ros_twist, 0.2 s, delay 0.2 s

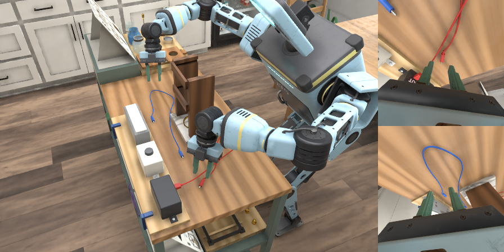R 588 -356 115, 15 38 -91, -93 38 1, 38. L 591 187 61, 19 16 -97, -65 76 0, 37. Base. Camera 880 822 906, -27 -69 -67, -93 38 -2

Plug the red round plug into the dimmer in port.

right_twist: {linear: {x: 0.000, y: 0.000, z: 0.000}, angular: {x: 0.00, y: 0.00, z: 0.00}}
right_gripper: {position: 0.038}
left_twist: {linear: {x: 0.002, y: 0.000, z: -0.003}, angular: {x: -0.02, y: -0.01, z: 0.05}}
left_gripper: {position: 0.037}
cmd_vel: {linear: {x: 0.000, y: 0.000}, angular: {z: 0.00}}
